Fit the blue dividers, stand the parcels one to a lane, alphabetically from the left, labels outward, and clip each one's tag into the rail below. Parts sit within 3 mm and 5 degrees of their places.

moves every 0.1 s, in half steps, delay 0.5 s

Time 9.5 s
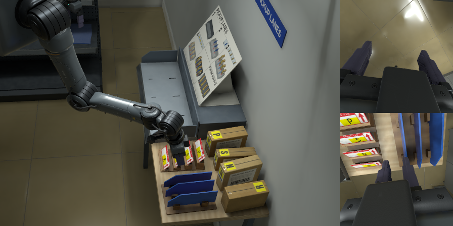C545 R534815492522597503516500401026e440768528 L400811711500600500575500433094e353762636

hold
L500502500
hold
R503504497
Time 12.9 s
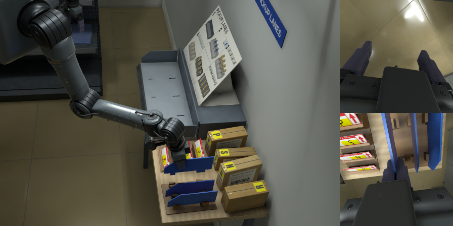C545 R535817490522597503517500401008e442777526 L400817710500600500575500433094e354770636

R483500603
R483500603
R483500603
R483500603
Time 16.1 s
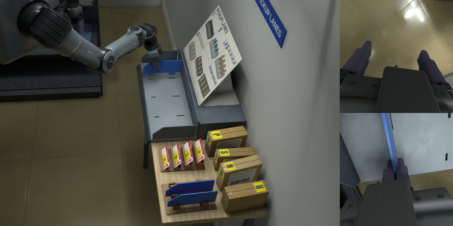C545 R509829648522597503513500401008e452759571 L400817710500600500575500433094e354770636

hold
hold
R503500500
hold
R501498499
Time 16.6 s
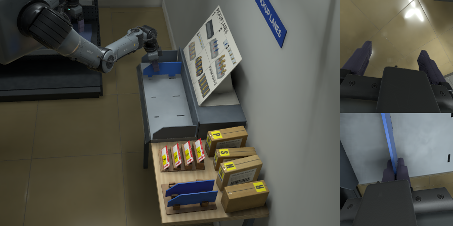C545 R509831648522597503513500401008e451758571 L400817711500600500575500433094e354770636

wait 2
R501502501
R501506501
R501508501
R501510501
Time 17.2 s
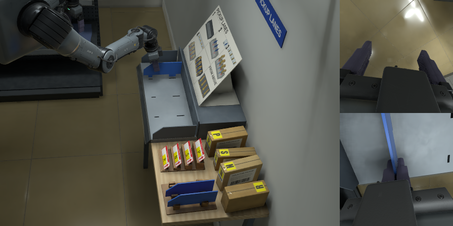C545 R509831648522597503513500401008e452758571 L400817711500600500575500433094e354770636

R501510501
R501510501
R503510500
R501508501
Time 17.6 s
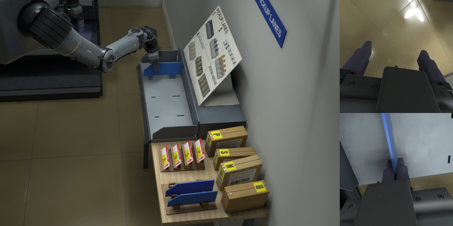C545 R509832648522597503514500401008e452758572 L400817711500600500575500433094e354770636

R501508501
R500510500
R500508500
R500508500
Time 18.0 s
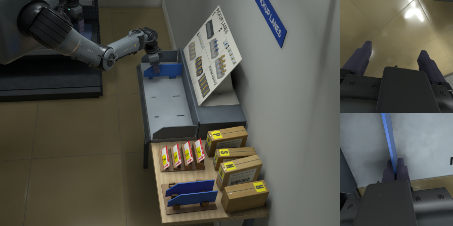C545 R510834649522597503513500401008e452757573 L400817711500600500575500433094e354770636

R500510500
R500510500
R500510500
R500510500
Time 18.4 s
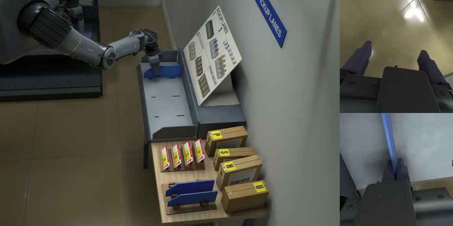C545 R510837649522597503513500401008e452756574 L400817711500600500575500433094e354770636

R501510499
hold
hold
R500500500
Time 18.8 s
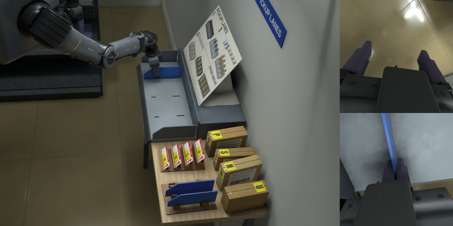C545 R510839649522597503514500401008e452755575 L400817711500600500575500433094e354770636

hold
hold
hold
hold
hold
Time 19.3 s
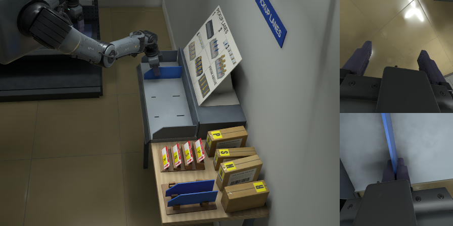C545 R510839649522597503514500401008e453755575 L400817711500600500575500433094e353770636

hold
hold
R500500500500500500518
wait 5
R500496500
